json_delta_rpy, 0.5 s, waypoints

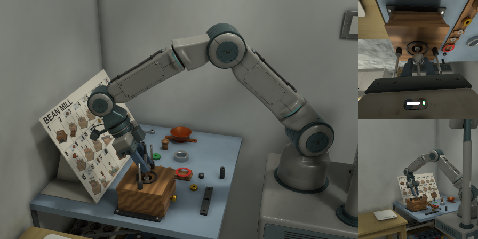R 503 188 132, -50 -7 -86, 12 -99 0, 29. Camera 169 1090 767, 23 -86 -46, -97 -26 1

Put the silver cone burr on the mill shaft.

{"arm": {"position": {"x": 0.0, "y": 0.7, "z": -24.3}, "rotation": {"roll": 0.1, "pitch": -0.1, "yaw": 0.0}, "grip": 0.01}}
